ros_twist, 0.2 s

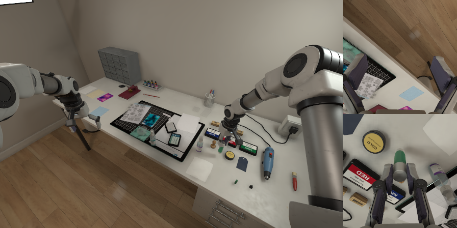R 547 -404 869, 0 0 -100, 0 100 0, 22. L 680 247 1002, 0 0 -100, 0 100 0, 96. Camera 140 -21 1476, 75 -18 -64, -24 -97 0

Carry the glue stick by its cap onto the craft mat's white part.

right_twist: {linear: {x: 0.024, y: 0.009, z: 0.093}, angular: {x: 0.00, y: 0.00, z: 0.00}}
right_gripper: {position: 0.000}
left_twist: {linear: {x: 0.000, y: 0.000, z: 0.000}, angular: {x: 0.00, y: 0.00, z: 0.00}}
left_gripper: {position: 0.096}
